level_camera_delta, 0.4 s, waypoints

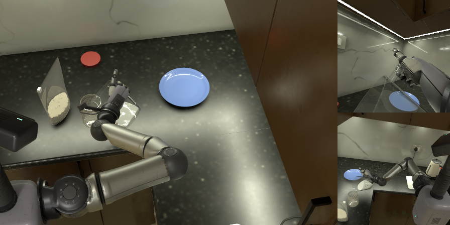R -162 1259 1057, -15 43 89, 70 -59 40, 0, tips 55 80 67, 19 36 50, 5 38 47, -10 38 47. Camera 1490, 1 80 60, 100 -1 0

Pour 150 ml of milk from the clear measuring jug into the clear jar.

R491491504495500489500t499501500i500502498m500502497r500501499
